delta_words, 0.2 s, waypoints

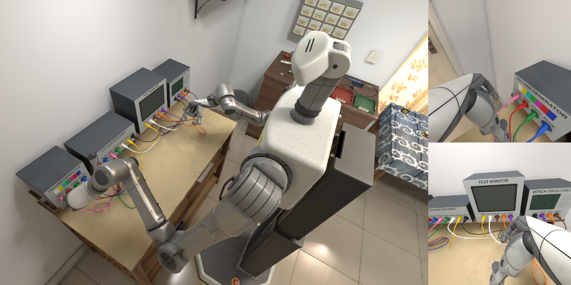R -21 793 798, -32 81 -49, -71 14 69, 29, tips 14 19 123, 16 83 125, 7 47 80, -11 44 71. L -390 805 375, -31 88 36, 67 -7 74, 30, tips 14 -19 123, 16 -83 125, 7 -47 80, -11 -44 71. Base. Camera 1744, 10 76 64, 99 -13 0

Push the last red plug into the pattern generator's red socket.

R near 1 tipaway 0 open 5t499497502i500503502m500500500r500500500 L right 33 up 5 near 24 tipaway 3 cw 23 open 5t499503502i500497502m499500500r500500500 B500500500
